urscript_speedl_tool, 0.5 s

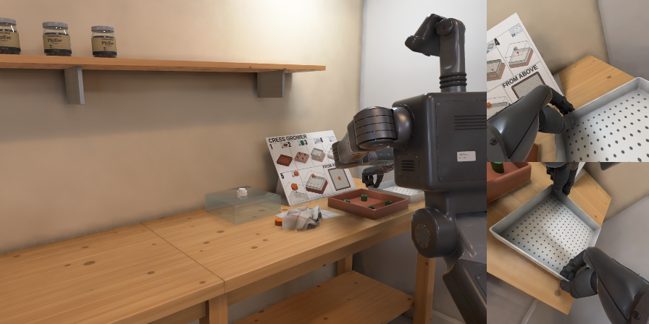R 789 431 1564, 17 96 -24, -57 29 77, 3, tips 15 37 125, 24 53 126, 6 56 125, -10 41 66, -21 39 60. L 567 430 1639, 5 96 28, 58 20 -79, 1, tips 15 -39 125, 25 -54 126, 7 -54 126, -10 -41 66, -22 -39 59. Base. Camera 1156, 0 18 98, 100 2 0

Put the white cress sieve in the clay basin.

speedl(in_tool([0.000, -0.014, -0.041, 0.00, 0.00, 0.00]), a=5) # right
rq_move(255) # right
set_thumb([0.002, 0.028, -0.012]) # right
set_index([-0.004, -0.013, -0.004]) # right
set_middle([-0.002, -0.012, -0.005]) # right
set_ring([0.000, 0.001, -0.005]) # right
set_little([0.001, 0.000, -0.004]) # right
speedl(in_tool([0.008, -0.009, -0.041, 0.00, 0.00, 0.00]), a=5) # left
rq_move(255) # left
set_thumb([0.004, -0.043, -0.014]) # left
set_index([-0.004, 0.012, -0.006]) # left
set_middle([-0.002, 0.010, -0.008]) # left
set_ring([0.000, 0.000, -0.008]) # left
set_little([0.002, 0.000, -0.006]) # left
set_base([0.000, 0.000, 0.000])
